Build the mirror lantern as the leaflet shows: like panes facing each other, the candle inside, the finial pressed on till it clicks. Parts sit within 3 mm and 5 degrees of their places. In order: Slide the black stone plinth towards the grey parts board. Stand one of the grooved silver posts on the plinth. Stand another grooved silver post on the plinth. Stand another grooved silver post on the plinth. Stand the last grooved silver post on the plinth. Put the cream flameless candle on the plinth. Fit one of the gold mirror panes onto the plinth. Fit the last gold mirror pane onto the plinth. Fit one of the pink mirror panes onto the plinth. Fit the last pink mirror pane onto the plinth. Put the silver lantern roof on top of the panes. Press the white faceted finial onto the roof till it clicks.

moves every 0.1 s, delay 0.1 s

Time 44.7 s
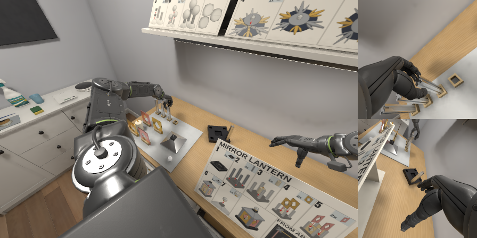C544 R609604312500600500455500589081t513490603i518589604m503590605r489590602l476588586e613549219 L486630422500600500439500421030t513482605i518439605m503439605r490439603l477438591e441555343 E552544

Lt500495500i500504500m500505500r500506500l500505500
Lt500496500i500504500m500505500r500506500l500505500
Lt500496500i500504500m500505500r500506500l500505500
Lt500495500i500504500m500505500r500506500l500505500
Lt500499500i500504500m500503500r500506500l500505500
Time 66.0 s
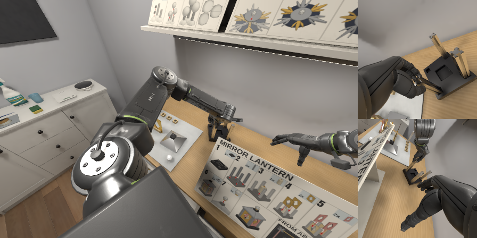C544 R608601312500600500455500589081t513490603i518589604m503590605r489590602l476588586e613547219 L560626372500600501496501400019t512477604i518445605m503445605r489451602l476449592e489549350 E552544

Lm500495500l500492500
Lt500502500l500491500
hold
hold
L499498499
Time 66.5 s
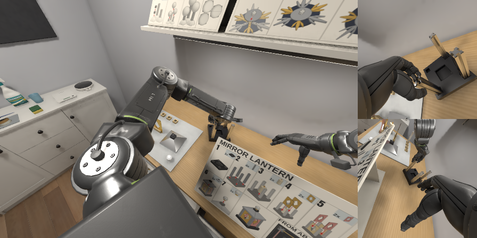C544 R608601312500600500455500589081t513490603i518589604m503590605r489590602l476588586e613547219 L560626372500600501496501400030t512482604i518439605m503439605r489439603l476437592e489550350 E552544

L499493499
L499486499
L497479500501501500500
L493476502
L484480509501503501500
L474487517501505503500e475493502
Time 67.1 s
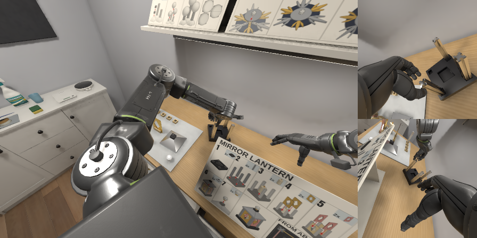C544 R608602312500600500455500589081t513490603i518589604m503590605r489590602l476588586e613547219 L559621373500600501495501400030t512482604i518439605m503439605r489438603l476437592e487547350 E552544

L462494525501507504500e466497502
L453497532501508505500e458499501
L447498535502509505500e454502499
L445498536502510506500
L445498536502510506500e451509493
